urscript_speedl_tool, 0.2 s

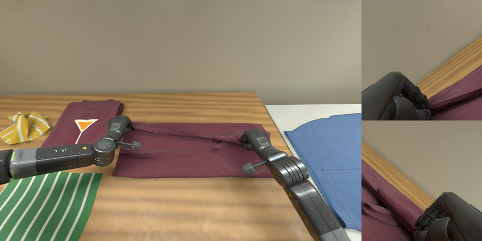R 263 531 350, -7 88 47, -13 -48 87, 0, tips 14 36 125, 20 51 126, 4 49 127, -12 47 122, -28 49 109. L -243 541 443, 0 83 56, 0 56 -83, 0, tips 15 -36 125, 23 -51 126, 4 -50 126, -12 -47 122, -28 -49 109. Base. Head 0 46. Camera 1372, 0 75 66, 100 0 0

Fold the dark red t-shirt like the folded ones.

speedl(in_tool([0.004, 0.003, 0.006, 0.00, 0.00, 0.00]), a=5) # right
rq_move(255) # right
set_thumb([0.000, 0.000, 0.000]) # right
set_index([0.000, 0.000, 0.000]) # right
set_middle([0.000, 0.000, 0.000]) # right
set_ring([0.000, 0.000, 0.000]) # right
set_little([0.000, 0.000, 0.000]) # right
speedl(in_tool([0.000, -0.002, 0.006, 0.00, 0.00, 0.00]), a=5) # left
rq_move(255) # left
set_thumb([0.000, 0.000, 0.000]) # left
set_index([0.000, 0.000, 0.000]) # left
set_middle([0.000, 0.000, 0.000]) # left
set_ring([0.000, 0.000, 0.000]) # left
set_little([0.000, 0.000, 0.000]) # left
set_base([0.000, 0.000, 0.00])
set_head([0.00, 0.00])
